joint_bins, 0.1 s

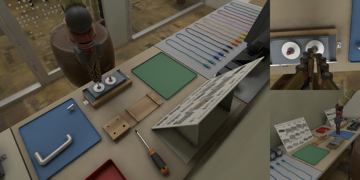R joints 33 -18 52 102 0 45 -20, 371 -218 943, -1 1 -100, -23 -97 0, 4. Torso joints 184. Base. Camera 826 -517 1479, -39 50 -77, 80 60 -1

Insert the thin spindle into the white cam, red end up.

128 129 129 128 128 126 128 0 128 128 128 128
